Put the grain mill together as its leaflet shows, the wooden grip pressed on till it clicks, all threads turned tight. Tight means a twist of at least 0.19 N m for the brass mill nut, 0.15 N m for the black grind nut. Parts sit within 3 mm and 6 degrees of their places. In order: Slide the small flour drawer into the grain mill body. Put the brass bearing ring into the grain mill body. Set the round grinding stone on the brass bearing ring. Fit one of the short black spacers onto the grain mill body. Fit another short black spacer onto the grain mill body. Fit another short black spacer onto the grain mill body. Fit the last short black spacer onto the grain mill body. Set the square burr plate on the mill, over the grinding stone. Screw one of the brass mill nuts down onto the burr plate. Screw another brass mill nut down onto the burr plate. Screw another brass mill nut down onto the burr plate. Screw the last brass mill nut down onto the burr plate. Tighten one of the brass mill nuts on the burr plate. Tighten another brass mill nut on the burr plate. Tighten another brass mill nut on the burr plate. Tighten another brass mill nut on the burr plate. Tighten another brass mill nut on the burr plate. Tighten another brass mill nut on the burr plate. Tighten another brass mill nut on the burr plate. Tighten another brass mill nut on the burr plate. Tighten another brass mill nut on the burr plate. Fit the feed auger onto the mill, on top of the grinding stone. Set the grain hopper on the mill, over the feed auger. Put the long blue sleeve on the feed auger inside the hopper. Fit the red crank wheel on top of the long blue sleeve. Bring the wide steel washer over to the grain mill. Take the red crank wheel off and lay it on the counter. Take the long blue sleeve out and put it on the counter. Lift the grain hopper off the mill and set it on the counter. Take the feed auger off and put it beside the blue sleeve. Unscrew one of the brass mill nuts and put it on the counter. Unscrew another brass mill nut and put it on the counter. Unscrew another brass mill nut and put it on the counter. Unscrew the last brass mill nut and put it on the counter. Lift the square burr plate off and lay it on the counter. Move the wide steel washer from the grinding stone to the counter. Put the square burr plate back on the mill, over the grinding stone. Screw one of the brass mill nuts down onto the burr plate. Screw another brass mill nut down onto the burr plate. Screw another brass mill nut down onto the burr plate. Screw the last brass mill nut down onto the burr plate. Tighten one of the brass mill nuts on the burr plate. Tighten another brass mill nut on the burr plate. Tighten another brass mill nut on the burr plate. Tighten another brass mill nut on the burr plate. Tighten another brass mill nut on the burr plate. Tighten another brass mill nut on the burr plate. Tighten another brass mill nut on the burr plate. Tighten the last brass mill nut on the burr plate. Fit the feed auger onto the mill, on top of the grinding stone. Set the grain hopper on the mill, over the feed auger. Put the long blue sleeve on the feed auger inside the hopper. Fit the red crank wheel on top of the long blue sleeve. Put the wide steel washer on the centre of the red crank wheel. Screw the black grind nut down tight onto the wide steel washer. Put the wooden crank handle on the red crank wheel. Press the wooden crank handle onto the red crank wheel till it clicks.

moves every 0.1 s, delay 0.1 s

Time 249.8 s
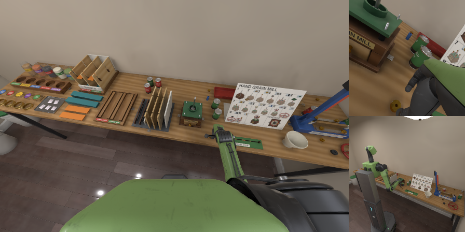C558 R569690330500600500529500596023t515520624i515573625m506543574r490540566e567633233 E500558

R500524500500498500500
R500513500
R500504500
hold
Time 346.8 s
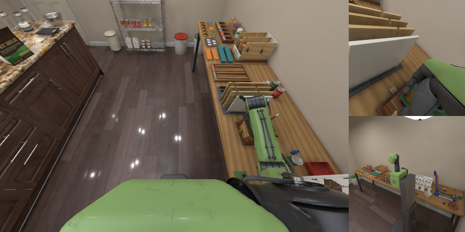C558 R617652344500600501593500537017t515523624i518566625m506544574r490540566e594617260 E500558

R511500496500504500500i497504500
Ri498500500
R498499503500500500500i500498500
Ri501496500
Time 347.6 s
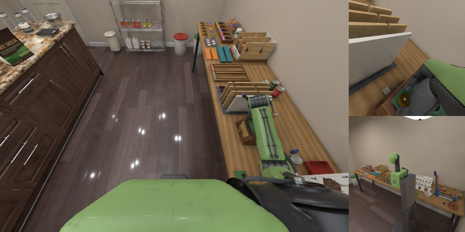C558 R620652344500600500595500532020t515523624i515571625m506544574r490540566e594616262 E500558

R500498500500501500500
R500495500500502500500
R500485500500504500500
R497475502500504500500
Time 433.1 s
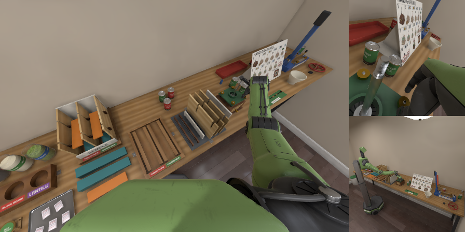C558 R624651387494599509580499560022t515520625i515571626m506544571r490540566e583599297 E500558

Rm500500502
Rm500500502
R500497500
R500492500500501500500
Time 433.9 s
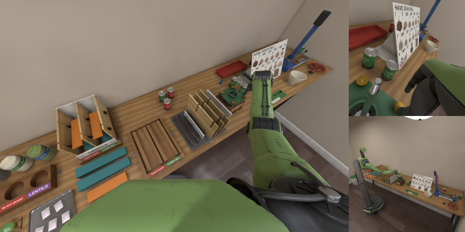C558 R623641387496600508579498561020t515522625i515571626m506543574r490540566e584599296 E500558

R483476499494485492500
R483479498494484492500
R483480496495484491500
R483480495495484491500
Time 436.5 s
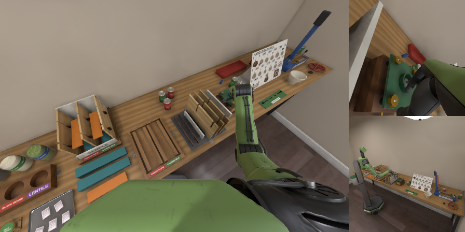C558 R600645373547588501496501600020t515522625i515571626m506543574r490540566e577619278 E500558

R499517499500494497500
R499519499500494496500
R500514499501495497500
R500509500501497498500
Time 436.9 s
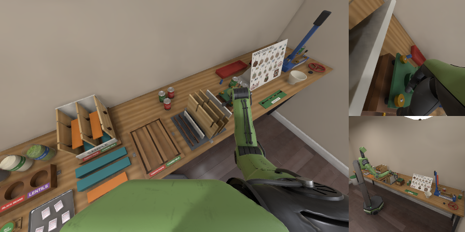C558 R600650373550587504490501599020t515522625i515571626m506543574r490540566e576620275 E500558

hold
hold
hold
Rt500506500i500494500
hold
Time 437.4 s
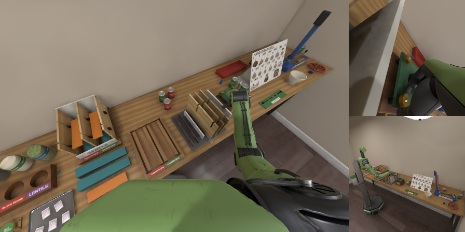C558 R600653373551586506487500599020t515522625i515571626m506543574r490540566e576621274 E500558

Rt500506500i500494500
Rt500506500i500494500
Rt500500499i500494500
Rt500502499i500497499
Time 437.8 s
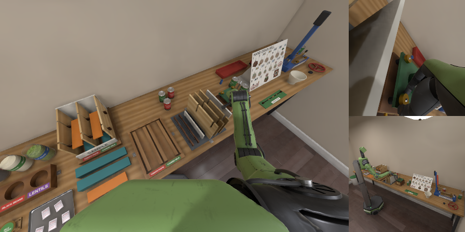C558 R600653373551586506487500599011t515528625i515564626m506543574r490540566e576621274 E500558

Rt501515496i502486495m500500498r500500499
Rt503528491i505475490m500500497r500500497
Rt504536485i506468484
Rm500500497r500500497
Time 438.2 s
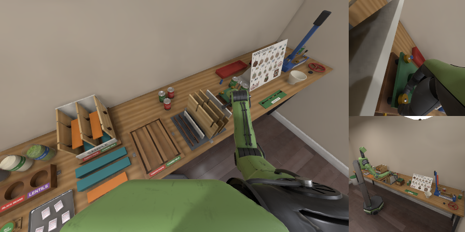C558 R600652373551585507487499599008t515529625i522560626m506544572r490540564e576621275 E500558

R498503500499503503500t505535485i499469484m500500497r500500497
R501501501499509507500t509534485m500500497
R502499501499513510500m500500497r500500497
R503499501500515511500
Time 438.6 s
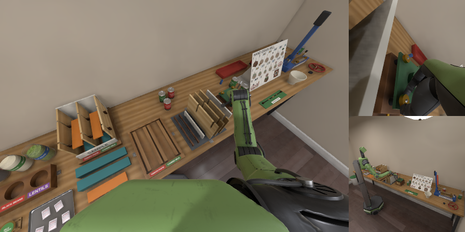C558 R600652373544590501498500600007t511530624i516561625m507544568r490540561e576620277 E500558

R503499501500515511500i506469485m500500497r500501497
R503499501501516510500
R503500500502516510500t511534485m500500497r500501498
R503500500502516510500
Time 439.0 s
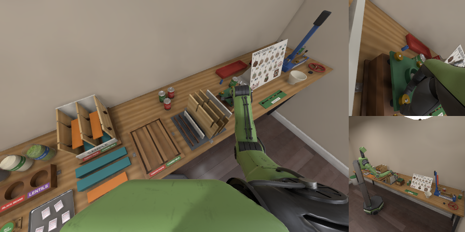C558 R600652373531595494518500598007t511530624i516561625m507544565r490541558e576618280 E500558

R503500500502515509500m500501498r500501499
R503500500503516509500
R503500499504516509500
R503500499505516509500t513535485r500501499
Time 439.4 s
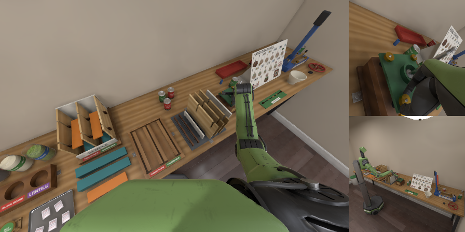C558 R600652373514599493542500591008t511530624i516561625m507545563r490542557e577616282 E500558

R503500499505516508500
R502500498505516508500
R502500498506516508500
R502500498506516508500
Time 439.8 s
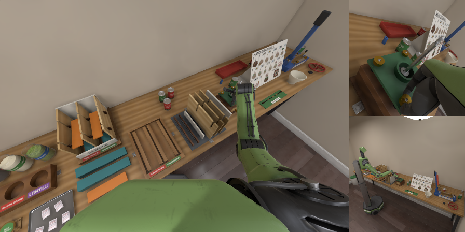C558 R600652373503600498559500581008t510530624i516561625m507545563r490543556e578616282 E500558

R502500497507516508500t515535485
R502500497507515508500
R502500497506512506500t517535485
hold
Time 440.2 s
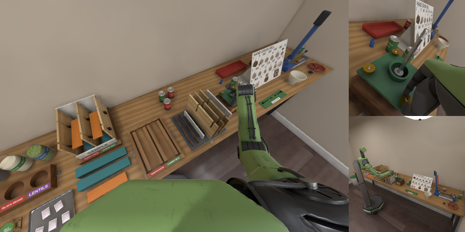C558 R600652373492599508575500566007t509531624i517561626m507545563r490543556e579617279 E500558

R501500498501502501500t518535484
hold
hold
Rt511518495i502483494
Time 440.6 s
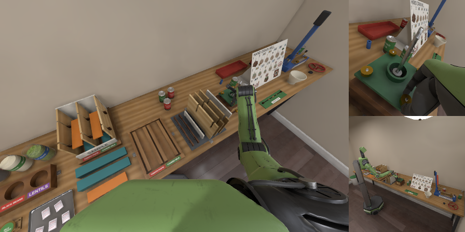C558 R600652373491599511577500564007t510531624i517561626m507545563r490543556e579617279 E500558

Rt499500500i500499500
Rt500498500i500501500
Rt500497500i499502500
Rt501496500i500503499
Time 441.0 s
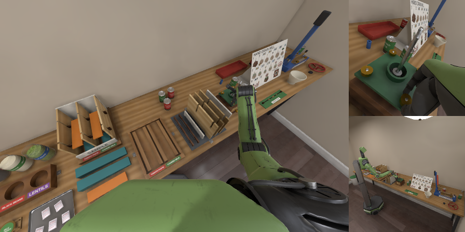C558 R600652373491599510577500564011t509528624i517565626m507545563r490543556e579617278 E500558

Rt502493500i499506499m500499503r500499502
Rt504495500i499506499m500499506r500498506
Rt504498500i498504500m500500506r500497507
Rt504500500i499501500m500500506r500498506
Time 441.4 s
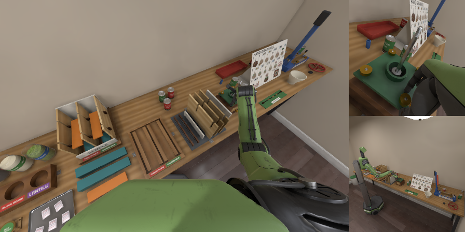C558 R601652373491599510577500564019t512523624i516570625m507544567r490541560e579617279 E500558

Ri499499500m500500505r500500504
R500500501498497498500i500499500m500499504r500500503
R499500501495491495500t501501500m500500502
R498500502493487493500
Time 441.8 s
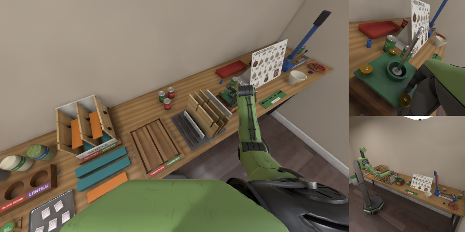C558 R601652373493599508575500566019t515523624i515570625m507543573r490540565e579617279 E500558

R498500502493485492500
R498500501493485492500
R498500501494485492500
R498499501494485492500
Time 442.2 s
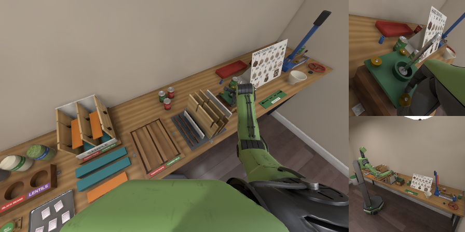C558 R600653373503600498559500581018t515524624i515570625m507544574r490540566e578616281 E500558

R498500501495484492500
R498500501496484491500
R498500500496484491500
R498500500496485491500
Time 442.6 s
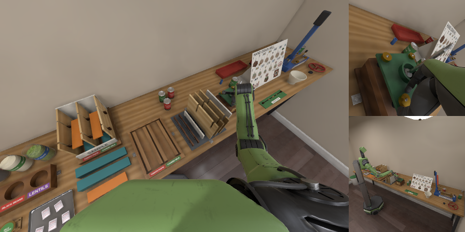C558 R600652373517598493539500592018t515524624i515570625m507544574r490540566e577616281 E500558

R498501500497485491500
R497501500498485491500
R497501499498485490500
R497500499499484490500
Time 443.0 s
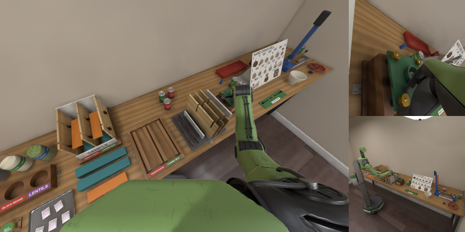C558 R600653373533594495515500599018t515524624i515570625m507544574r490540566e576618279 E500558

R498500499499485489500
R498501499500485489500
R498502498500485489500
R498501499500489492500
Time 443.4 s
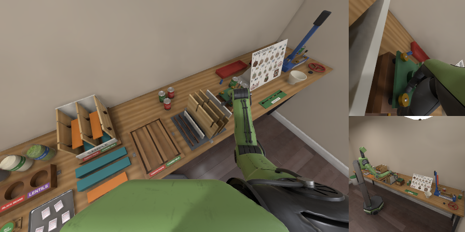C558 R600653373546589502495500600018t515524624i515570625m507544574r490540566e576620277 E500558

R499500499500495496500
hold
hold
hold
Rt500503500i500495500
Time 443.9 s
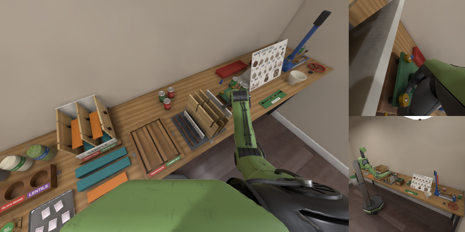C558 R600653373551586506488500599018t515524624i515570625m507544574r490540566e576621274 E500558

hold
Rt500503500i500495500
Rt500503500i500495500
Ri500495500
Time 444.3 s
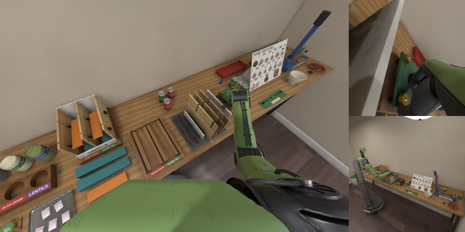C558 R600653373551586506488500599012t515527624i515565626m507544574r490540566e576621274 E500558

Rt500503501i500499500
Rt501510497i502488496m500500499r500500499
R500500500t502522493i504477491m500500497r500500497
Rt503531487i506468485
Rm500500497r500500497
R500499500500503502500t504532486i506469485m500500497r500500497
R501499501500509507500m500500497
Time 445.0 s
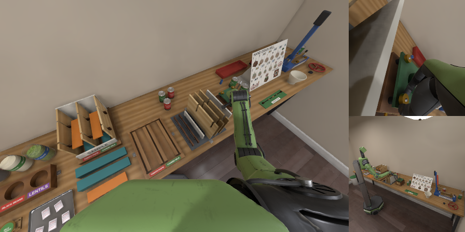C558 R600653373551586506488500599008t514529624i516562625m507544571r490540563e576621274 E500558

R502499502500513510500m500500497r500500497
R502498502500515511500
R503498501501516511500t508533486i506470486m500500497r500501497
R503498500501516510500
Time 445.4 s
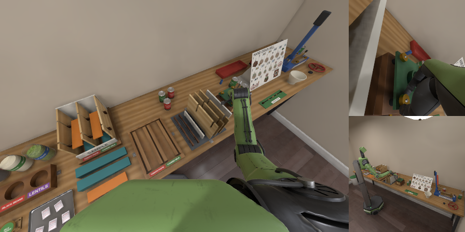C558 R600653373540591499504500600009t512529624i516561625m507544567r490540559e576619278 E500558

R504499500501515510500m500500497
R506499499502516509500t502531487i505473487m500501498r500501499
R508500498502516509500t499527488
R509500496503516509500t496523490i505474487m499501499r500501499
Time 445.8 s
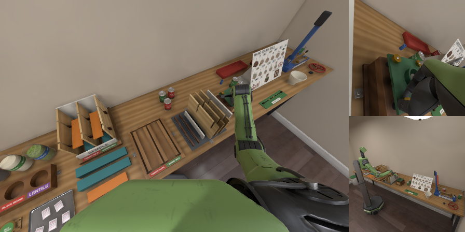C558 R599652374525597494526499597000t522538622i517555624m507544564r490541557e577617280 E500558

R508501494503516509500t497513494i505475487r500501499
R507500493503516508500
R507501492504516508500t497514493i505475486
R508501491504516508500r500501500
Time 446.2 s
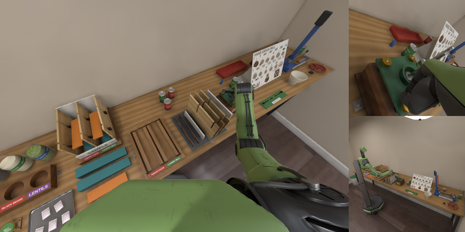C558 R600652374509600496549499587000t522549618i517552623m506545563r490543556e578616281 E500558

R508501491505516508500t493491506i499507502m500498512r500498510
R508502491504513506500t492491506
R506502492501507503500t492492505
Rt491495503
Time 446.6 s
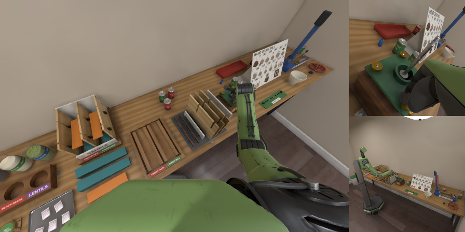C558 R600652374499600502565499576000t524548621i516559625m506543572r490541563e579616280 E500558

Rt491500500i501489497m500501499
R501500499500500500500t493511494i504478491m500500497r500500497
Rt495522487i506468483
Rm500500497r500500497
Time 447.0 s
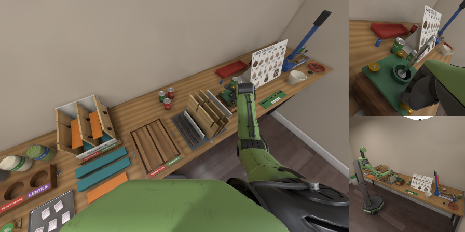C558 R600651374498600503566499575000t524549621i519556625m506543573r490541564e579616281 E500558

Rm500500497r500500497
Ri504473486m500500497
Rm500500497r500500497
R500500500500500500500t495517490i504476487m500500497r500501497 B500500500
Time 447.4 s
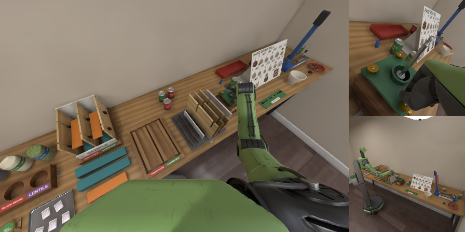C558 R600651375498600503566499575000t524551620i517554624m506543569r490541561e578616281 E500558

Rt494510494i503483492m500500497
Rt493502498i501491497m500500497r500501497
Rt492494501i498500500m500500497
Rt493492502i498503501m500500497r500501498
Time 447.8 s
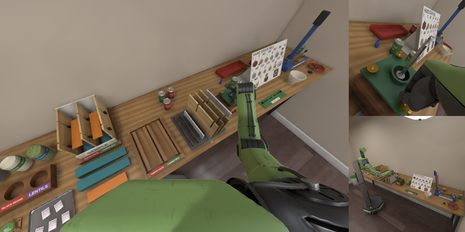C558 R600651375498600504566499575000t524549620i518554624m506544566r490542558e578616282 E500558

Rt494491501i499504501m500500499
Rt495486502i498509501m500500502r500499504
Rt497480502i498514501m500500507r500497507
Rt498480502i498514501r500497507
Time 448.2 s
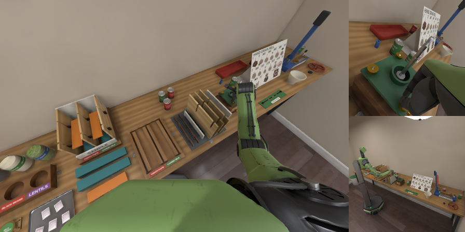C558 R600650375498600504566499575000t518541621i516559626m506544564r490542556e578616282 E500558

Rt498482503r500499506
Rt499490501m500500502
Rt500498501m500500502
Rt500502500m500500502
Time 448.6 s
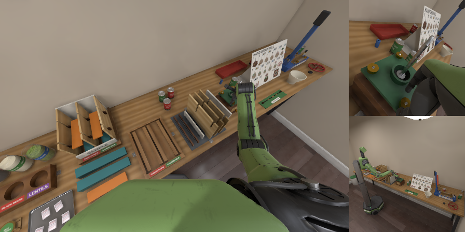C558 R600651375498600503566499575023t515520624i514573627m506543570r490540565e578616281 E500558

Rm500500502
R499498499t500502500m500500502r500500501
R499490499499501500500m500500502
R500477499499502500500
R500462501500503500500
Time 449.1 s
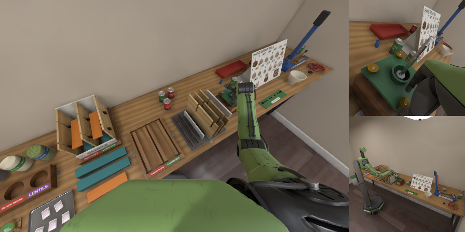C558 R600649374498600503567499575021t515522624i514574627m507543573r490540566e578616282 E500558

R500452501500503500500
R499446501500503500500
R500445500500503500500
R500445500
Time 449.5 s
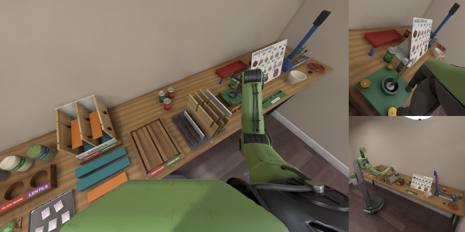C558 R600631375498600503570499572021t516522624i514574627m507543574r490540566e580611287 E500558

R500444500500501500500
R500447500
R500452500
R500466500
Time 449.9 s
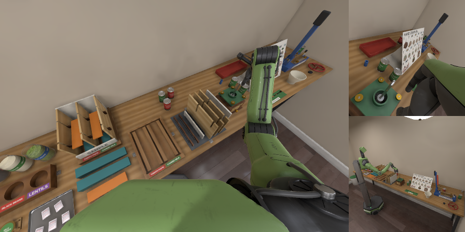C558 R600608375498600504571499570021t516522624i514574627m507543574r490540566e582602295 E500558

R500484500
hold
hold
hold
